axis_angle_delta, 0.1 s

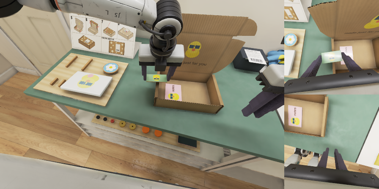R 386 -303 893, -1 0 -100, 1 -100 0, 24. L 511 10 878, 31 2 -95, 10 -99 2, 84. Base. Head 9 53. Camera 144 12 1232, 60 10 -79, 16 -99 0

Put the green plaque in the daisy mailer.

right position: 0.0 0.0 0.0; rotation: 1.00 0.01 -0.01 0.1; gripper: 2.4
left position: 0.3 -5.1 -0.1; rotation: 0.19 -0.30 -0.94 5.1; gripper: 7.7
base: 0.0 0.0 0.0
